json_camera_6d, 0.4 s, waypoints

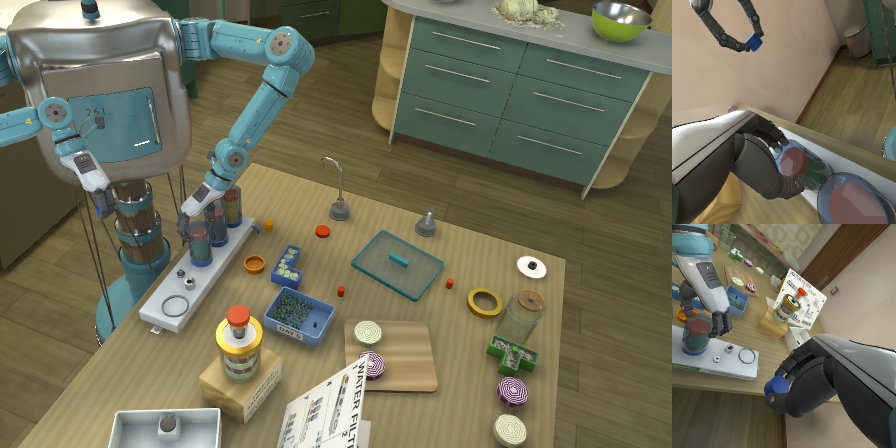R -531 -39 1224, -9 72 69, 65 57 -50, 22, tips 15 25 124, 21 63 125, 4 62 125. L -352 13 1374, -9 72 69, 70 -45 56, 51, tips 13 -15 124, 21 -81 125, 4 -80 125. Base. Camera 1146, 9 -72 -69
{"right": {"position": [-0.531, -0.039, 1.224], "rotation": [0.754, -0.403, 0.518, 0.650, 0.571, -0.502], "gripper": 0.022, "thumb": [0.015, 0.025, 0.124], "index": [0.021, 0.063, 0.125], "middle": [0.004, 0.062, 0.125]}, "left": {"position": [-0.352, 0.013, 1.374], "rotation": [-0.713, -0.531, 0.458, 0.696, -0.451, 0.559], "gripper": 0.051, "thumb": [0.013, -0.015, 0.124], "index": [0.021, -0.081, 0.125], "middle": [0.004, -0.080, 0.125]}, "base": [0.000, 0.000, 0.000]}

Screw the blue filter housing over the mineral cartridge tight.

{"right": {"position": [-0.530, -0.041, 1.225], "rotation": [0.754, -0.400, 0.521, 0.650, 0.571, -0.502], "gripper": 0.008, "thumb": [0.016, 0.040, 0.120], "index": [0.021, 0.053, 0.122], "middle": [0.004, 0.057, 0.123]}, "left": {"position": [-0.352, 0.011, 1.376], "rotation": [-0.611, -0.590, 0.528, 0.787, -0.376, 0.489], "gripper": 0.036, "thumb": [0.018, -0.041, 0.119], "index": [0.021, -0.062, 0.122], "middle": [0.004, -0.071, 0.123]}, "base": [0.000, 0.000, 0.000]}
